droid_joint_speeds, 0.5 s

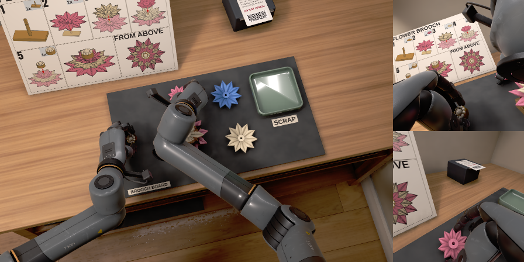R joints 35 11 -46 74 -8 -77 118, 672 -44 25, 34 30 -89, 58 -81 -5, 35, tips 17 11 124, 27 80 125, 6 44 67, -13 41 60. L joints 23 51 -63 111 -17 -53 110, 558 98 44, 35 -30 -89, -93 -23 -29, 19, tips 16 -28 124, 25 -64 125, 6 -63 124, -13 -41 61. Torso joints 688. Camera 128 -9 1280, 33 -5 -94, -12 -99 1

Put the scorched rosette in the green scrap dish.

[-0.11, 0.23, 0.09, 0.64, 0.15, -0.21, -0.35, 0.52, 0.000, -0.013, 0.000, 0.003, 0.019, 0.000, 0.000, 0.000, 0.012, 0.000, -0.001, 0.011, 0.00, 0.00, 0.00, 0.00, 0.00, 0.00, 0.00, 0.96, 0.000, 0.000, 0.000, 0.000, 0.000, 0.000, 0.000, 0.000, 0.000, 0.000, 0.000, 0.000, 0.001]
